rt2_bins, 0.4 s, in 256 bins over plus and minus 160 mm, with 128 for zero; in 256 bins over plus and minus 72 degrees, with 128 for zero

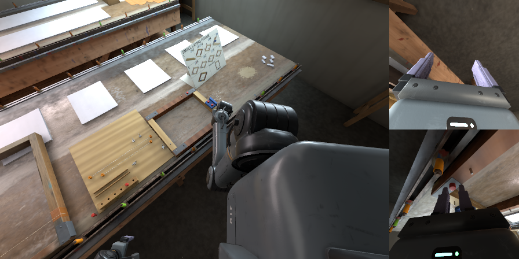R 83 -626 850, 6 -34 -94, 98 18 0, 24. L 463 128 783, 0 0 -100, 0 100 0, 94. Base. Head -83 60. Camera 168 -66 1653, 6 -49 -87, -99 -12 0

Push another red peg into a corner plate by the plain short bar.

0 182 138 134 132 130 145 178 128 128 128 128 128 128 0 128 128 128 128 128
